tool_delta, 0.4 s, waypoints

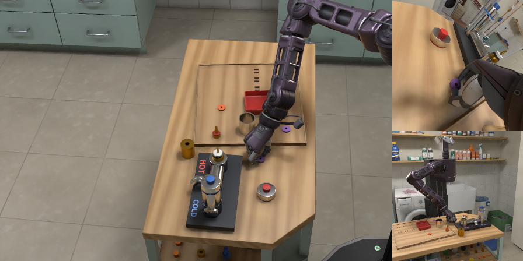R 112 1318 1154, 0 100 0, -74 0 -67, 11, tips 14 22 90, 14 56 91, 5 37 57, -8 35 50, -18 34 46. Base. Camera 1319, -4 72 70, 100 6 0

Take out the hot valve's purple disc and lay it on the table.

R500500500500500500502t500498500i500502500m500500500r500500500l500500500 B500500500
